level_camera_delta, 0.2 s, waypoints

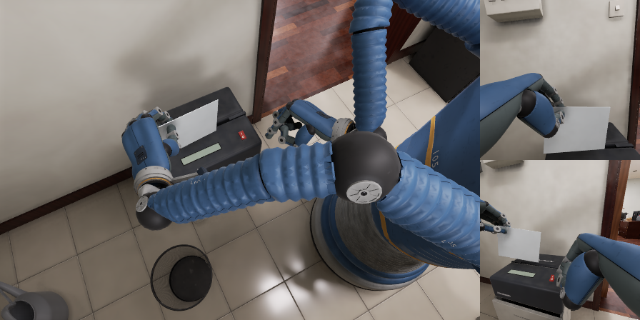R 115 861 474, -64 76 -4, -41 -30 86, 0, tips 37 70 129, 32 77 198, 10 70 120, -18 65 107. L -202 750 426, 14 77 62, 61 42 -67, 0, tips 33 -77 186, 40 -99 196, 8 -96 193, -22 -116 194. Camera 1593, 1 92 40, 100 -1 0

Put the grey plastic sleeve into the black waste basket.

R500500500t500500500i500500500m500500500r500500500 L498483436493500512500t501482490i499511497m500507497r500500500
